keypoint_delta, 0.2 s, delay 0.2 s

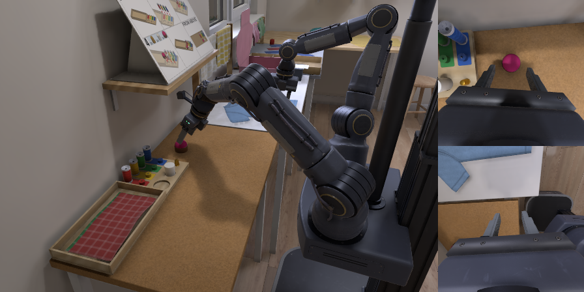R 239 513 1230, -9 100 3, 95 9 -29, 46. L -134 576 1084, -45 87 23, 46 0 89, 68. Base. Camera 1405, -1 50 87, 100 1 0

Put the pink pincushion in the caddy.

R500500500 L496506502500500500500500500 B500500500
